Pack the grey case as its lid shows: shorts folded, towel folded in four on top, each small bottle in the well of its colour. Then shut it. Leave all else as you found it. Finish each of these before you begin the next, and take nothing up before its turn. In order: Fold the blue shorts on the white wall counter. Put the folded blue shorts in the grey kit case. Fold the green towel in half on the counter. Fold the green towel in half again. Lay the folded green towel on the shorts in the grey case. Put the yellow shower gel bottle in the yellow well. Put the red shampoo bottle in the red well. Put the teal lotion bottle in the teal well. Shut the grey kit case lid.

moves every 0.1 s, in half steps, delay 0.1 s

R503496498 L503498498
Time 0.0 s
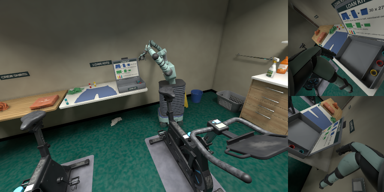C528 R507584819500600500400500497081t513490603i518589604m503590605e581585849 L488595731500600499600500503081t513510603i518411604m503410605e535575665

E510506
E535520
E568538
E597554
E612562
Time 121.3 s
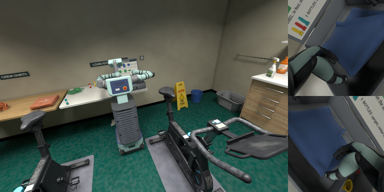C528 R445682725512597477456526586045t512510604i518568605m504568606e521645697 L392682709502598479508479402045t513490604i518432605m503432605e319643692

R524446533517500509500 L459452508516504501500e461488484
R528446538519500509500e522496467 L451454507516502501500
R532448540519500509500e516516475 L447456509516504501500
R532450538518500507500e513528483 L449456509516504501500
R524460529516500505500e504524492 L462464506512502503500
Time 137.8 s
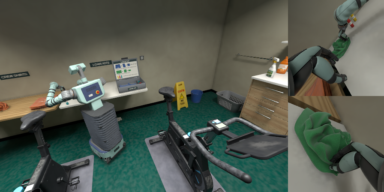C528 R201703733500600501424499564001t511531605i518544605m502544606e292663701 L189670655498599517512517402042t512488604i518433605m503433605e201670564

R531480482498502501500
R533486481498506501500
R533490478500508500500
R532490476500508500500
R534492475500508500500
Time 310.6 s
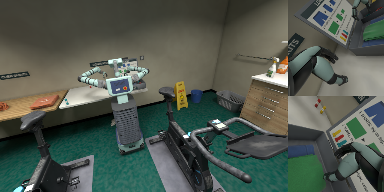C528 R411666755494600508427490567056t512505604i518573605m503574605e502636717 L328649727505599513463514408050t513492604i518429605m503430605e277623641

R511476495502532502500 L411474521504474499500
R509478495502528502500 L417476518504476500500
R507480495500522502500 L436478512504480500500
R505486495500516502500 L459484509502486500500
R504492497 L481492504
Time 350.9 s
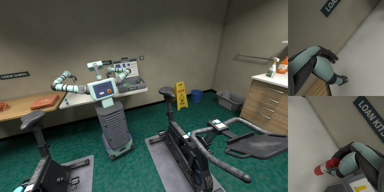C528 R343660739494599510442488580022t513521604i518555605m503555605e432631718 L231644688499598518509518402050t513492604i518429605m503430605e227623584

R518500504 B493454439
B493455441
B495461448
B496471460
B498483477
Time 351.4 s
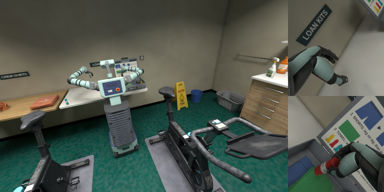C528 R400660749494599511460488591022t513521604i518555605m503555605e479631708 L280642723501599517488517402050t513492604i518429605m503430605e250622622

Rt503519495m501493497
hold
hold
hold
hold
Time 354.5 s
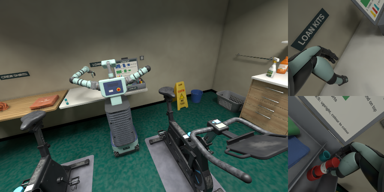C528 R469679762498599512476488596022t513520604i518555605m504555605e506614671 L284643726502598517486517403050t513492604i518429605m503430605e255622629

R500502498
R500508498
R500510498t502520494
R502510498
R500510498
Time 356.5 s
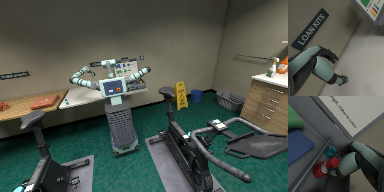C528 R469689762498599512476488596022t513520604i518555605m504555605e506618674 L284643726502598517486517403050t513492604i518429605m503430605e255622629

Rt500499500i500501500m500501500
Ri500501500m500501500
Rt500498500i500501500m500502500
Rt500498500i500502500m500502500
Rt500495500i500506500m500506500
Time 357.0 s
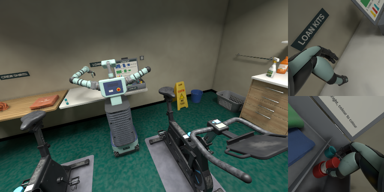C528 R469690762498599512476488596027t513518604i518558605m504557605e506618674 L284643726502598517486517403050t513492604i518429605m503430605e255622629

Rt500491500i500511500m500511500
Rt500488500i500514500m500514500
Rt500491500
Rm500506500
hold
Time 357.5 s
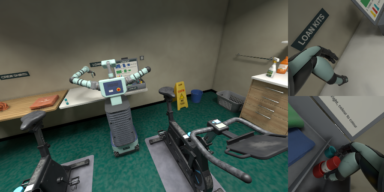C528 R469690762498599512476488596054t513506605i518573605m504572605e506618674 L284643726502598517486517403050t513492604i518429605m503430605e255622629

hold
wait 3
R500494498
R500476498
R498454498
R492436497500498500500
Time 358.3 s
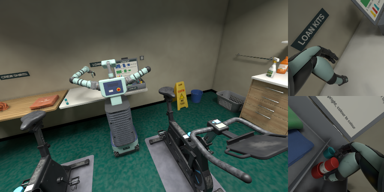C528 R469687762498599512476488596056t513505605i518573605m504574605e506618673 L284643726502598517486517403050t513492604i518429605m503430605e255622629

R483424494500496502500
R457426488500492500500
R430438483500490500500
R418458477500490500500
R415476475500488500500
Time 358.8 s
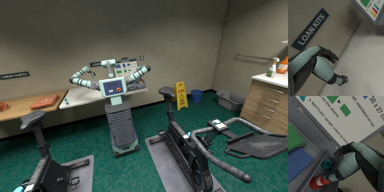C528 R457669759497599511470488595056t513505605i518573605m504574605e506614671 L284643726502598517486517403050t513492604i518429605m503430605e255622629

R417488473500486502500 L500496498
R421496474500486502500 L499494496
R421498472500488500500 L499492496
R419496469502488500500e488534547 L499490496
R419498469500486502500e483534550 L497488496
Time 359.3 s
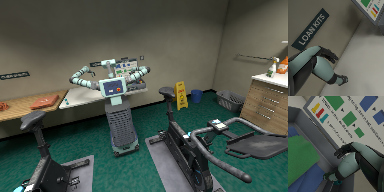C528 R434667752496599511459488591056t513505605i518573605m504574605e505621679 L284642726502598517486517403050t513492604i518429605m503430605e255622628

R418498467500486502500e477536555 L495488495
R418498467500488500500e472536559 L497488496
R418500467500488500500 L497486494
R416500465500486502500 L495484493
R414498463500486502500 L495484493
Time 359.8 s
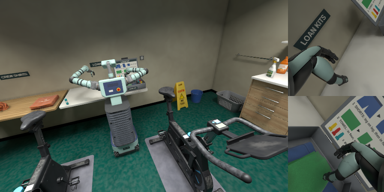C528 R410668744494599511448488585056t513505605i518573605m504574605e498630695 L282639725502598517486517403050t513492604i518429605m503430605e255622628

R414498465500486500500 L495484493
R416498465500486500500 L493482495
R416498463500488502500 L493482495
R414500463500488502500 L495482493
R414500463500486500500 L495480493
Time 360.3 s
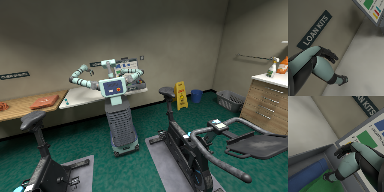C528 R386668734493599509438488578056t513505605i518573605m504574605e480637711 L280635724502599517486517403050t513492604i518429605m503430605e255621627

R414498461500486500500 L495480493
R414498463500488502500 L495480493
R414498463502488502500 L495480493
R416498461502486502500 L495480493
R416498463500486502500 L495480493
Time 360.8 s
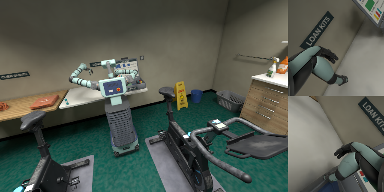C528 R361669724492599509429488569056t513505605i518573605m504574605e456639722 L278631723502599517486517403050t513492604i518429605m503430605e255619627

R416498463500488500500 L495480493
R416498463500488500500 L495480493
R416498463500486502500 L495480493
R416500465499486504500 L497480494
R418498465499486504500 L497480494
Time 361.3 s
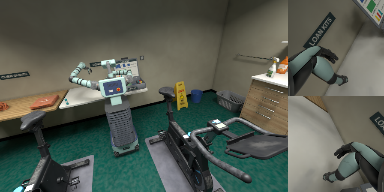C528 R337669714491599507421489560056t513505605i518573605m504574605e431639723 L276626722502598517486517403050t513492604i518429605m503430605e255618627

R422498466500488502500 L497482494
R437498474500490502500 L499486496
R456496482502492502500 L501490496
R479496491 L502492498
hold
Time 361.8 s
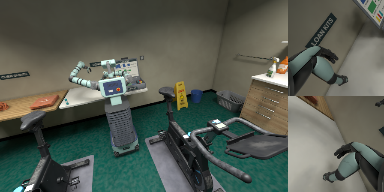C528 R319669707491599507415489552056t513505605i518573605m504574605e413640719 L274623721502598517486517403050t513492604i518429605m503430605e256617627

hold
hold
R502498498
hold
R504498501
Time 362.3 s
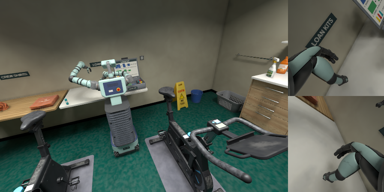C528 R318669707490599507415488552056t513505605i518573605m504574605e412640719 L274623721502598517486517403050t513492604i518429605m503430605e256617627

R506498501
hold
hold
hold
B500501501
B501507510
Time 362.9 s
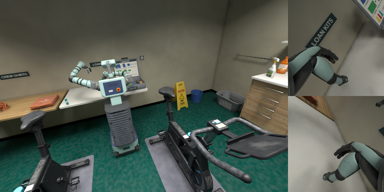C528 R319670708490599507415488552056t513505605i518573605m504574605e412640719 L274623721502598517486517403050t513492604i518429605m503430605e256617627

B501520526
B501533542
B502542554
B502547561
B502548561
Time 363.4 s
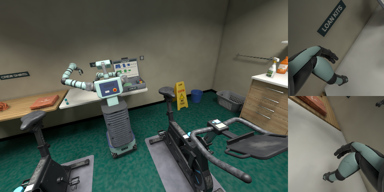C528 R289670692489599505409488539056t513505605i518573605m504574605e385640717 L243623699500599517500517401050t513492604i518429605m503430605e241617607

B502542554
B501532542
B501520525
B501509512
B504510515
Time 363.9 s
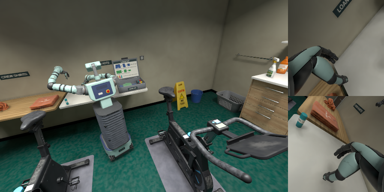C528 R260670669489599504404488524056t513505605i518573605m504574605e348640710 L214623668497598518515518403050t513492604i518429605m503430605e225617575

B510520530
B515531546
B517538556
B518541560
B518539557
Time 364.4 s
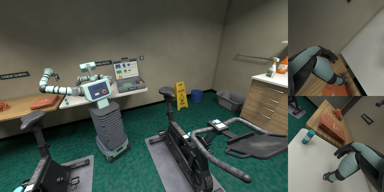C528 R233670650488599501401488509056t513505605i518573605m504574605e317640703 L187624643495599516531517406050t513492604i518429605m503430605e214618554

B515532548
B510522534
B505511517
hold
hold
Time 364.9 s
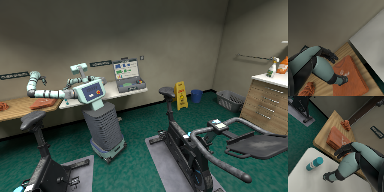C528 R213670630488599500401488496056t513505605i518573605m504574605e285640693 L169623616493598516542518411050t513492604i518429605m503430605e206617529

hold
hold
hold
hold
hold
